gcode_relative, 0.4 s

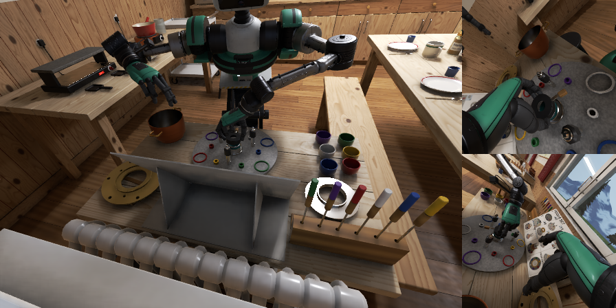R 545 -250 944, 14 21 -97, 55 79 25, 96, tips 15 -12 123, 23 106 124, 6 106 125, -10 40 67, -21 39 60. L 532 -25 782, 5 -1 -100, 16 99 0, 51, tips 15 -13 124, 24 -80 125, 6 -80 125, -10 -43 56, -22 -42 51. Base. Camera 1156 61 1261, -73 -12 -67, -9 99 -7

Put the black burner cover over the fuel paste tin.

T2 G91 G1 X-1.5 Y0.8 Z-5.2 A-0.8 B-3.5 C-0.5 S36.4
T2 M100 (thumb) 0.0 1.1 -0.7
